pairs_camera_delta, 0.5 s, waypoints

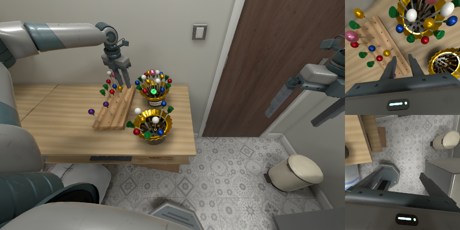R 395 8 419, 0 66 75, 96 21 -18, 128. L -272 -174 723, -1 61 79, 92 31 -23, 42. Base. Camera 644, 0 -67 -75

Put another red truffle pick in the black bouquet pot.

R: position x=+0 y=+0 z=+0 rotation rx=+0.1 ry=+0.0 rz=+0.0 | L: position x=-115 y=-15 z=+43 rotation rx=+6.4 ry=+9.7 rz=+2.9 | base forward=+0 left=+0 turn_left=+0.0
